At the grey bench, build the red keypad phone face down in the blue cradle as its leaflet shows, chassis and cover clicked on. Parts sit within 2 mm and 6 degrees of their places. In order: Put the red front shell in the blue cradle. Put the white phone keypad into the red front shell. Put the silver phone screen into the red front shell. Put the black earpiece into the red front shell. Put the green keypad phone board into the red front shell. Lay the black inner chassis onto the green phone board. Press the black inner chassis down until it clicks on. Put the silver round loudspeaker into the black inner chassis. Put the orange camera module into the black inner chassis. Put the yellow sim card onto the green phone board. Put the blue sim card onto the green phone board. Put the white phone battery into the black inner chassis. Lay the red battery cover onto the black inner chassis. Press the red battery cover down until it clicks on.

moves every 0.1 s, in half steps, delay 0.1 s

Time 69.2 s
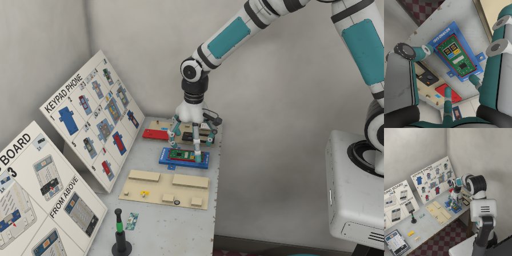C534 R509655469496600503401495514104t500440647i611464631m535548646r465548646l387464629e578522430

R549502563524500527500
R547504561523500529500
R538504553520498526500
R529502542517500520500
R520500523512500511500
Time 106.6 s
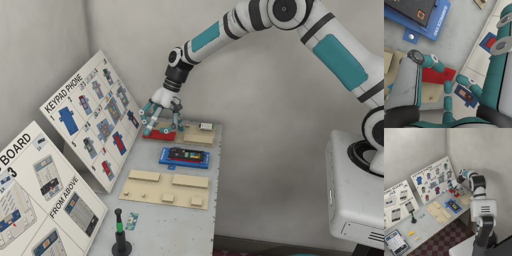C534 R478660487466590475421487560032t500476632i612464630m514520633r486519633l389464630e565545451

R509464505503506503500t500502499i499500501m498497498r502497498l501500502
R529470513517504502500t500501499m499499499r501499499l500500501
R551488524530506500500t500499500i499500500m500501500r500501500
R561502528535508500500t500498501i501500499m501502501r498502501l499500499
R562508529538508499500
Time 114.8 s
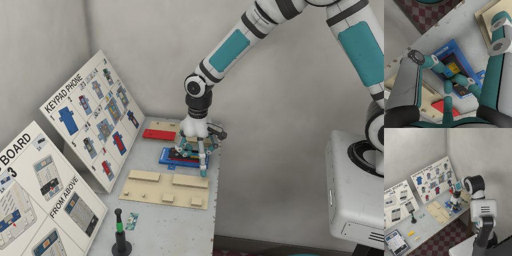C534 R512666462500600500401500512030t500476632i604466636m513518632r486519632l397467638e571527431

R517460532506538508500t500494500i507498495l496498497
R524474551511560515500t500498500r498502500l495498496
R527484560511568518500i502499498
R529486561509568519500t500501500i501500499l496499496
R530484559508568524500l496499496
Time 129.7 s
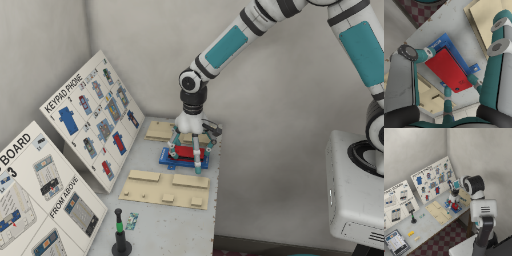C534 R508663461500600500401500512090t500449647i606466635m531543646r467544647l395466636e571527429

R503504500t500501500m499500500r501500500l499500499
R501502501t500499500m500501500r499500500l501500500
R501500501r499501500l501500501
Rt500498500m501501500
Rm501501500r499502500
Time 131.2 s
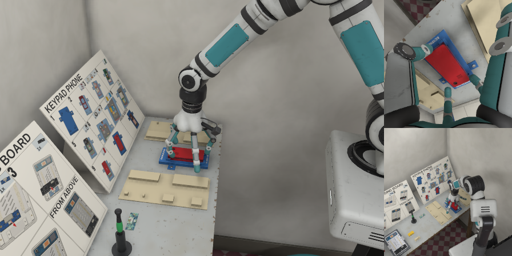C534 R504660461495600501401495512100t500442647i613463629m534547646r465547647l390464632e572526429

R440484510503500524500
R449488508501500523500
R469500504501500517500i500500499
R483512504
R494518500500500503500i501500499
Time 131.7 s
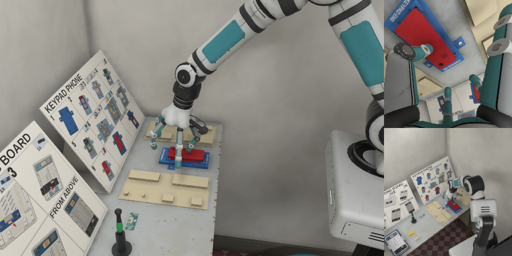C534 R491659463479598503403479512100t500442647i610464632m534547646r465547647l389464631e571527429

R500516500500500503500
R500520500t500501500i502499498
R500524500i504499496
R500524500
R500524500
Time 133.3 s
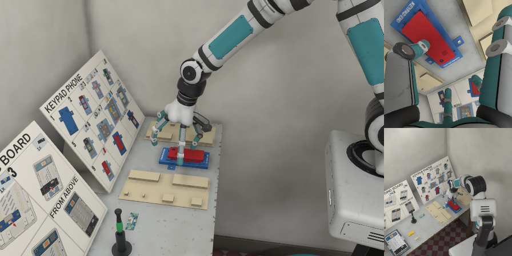C534 R497649462472596508405472511115t500433648i611464631m538552647r462553647l389464631e584518423

R565454478515500516500
R556462483514500515500
R543470488511502512500
R533476490508502510500
R518486495
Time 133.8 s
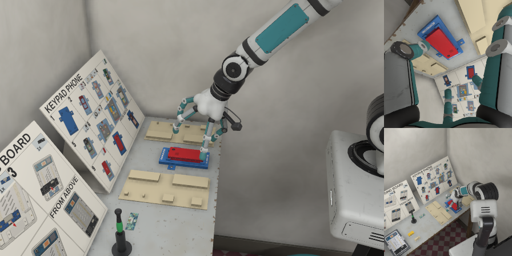C534 R512638457459589520410457508115t500435647i611464631m538553647r462553647l389464631e603510413

hold
hold
hold
hold
hold
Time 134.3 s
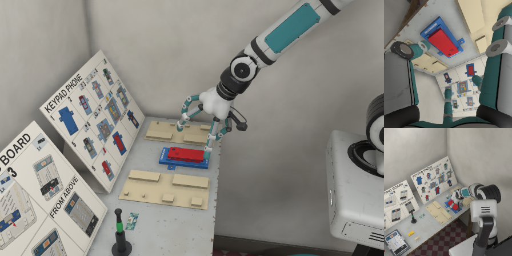C534 R513637457458588521411456507115t500435647i611464631m538553647r462553647l389464631e604510413

hold
hold
hold
hold
hold
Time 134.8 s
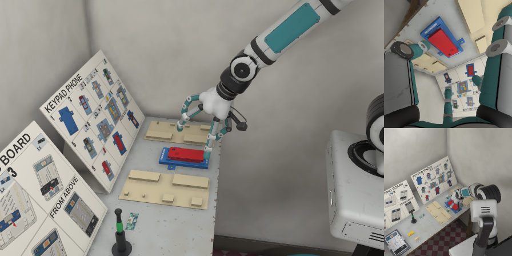C534 R513637457458588521411456507115t500435647i611464631m538553647r462553647l389464631e604510413

hold
hold
hold
hold
hold
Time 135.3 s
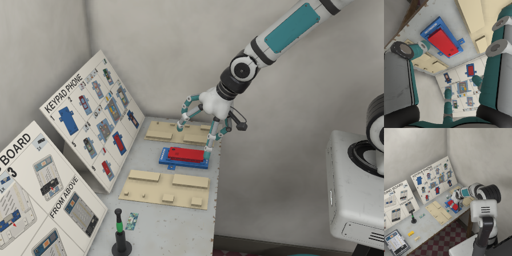C534 R513637457458588521411456507115t500435647i611464631m538553647r462553647l389464631e604510413

done
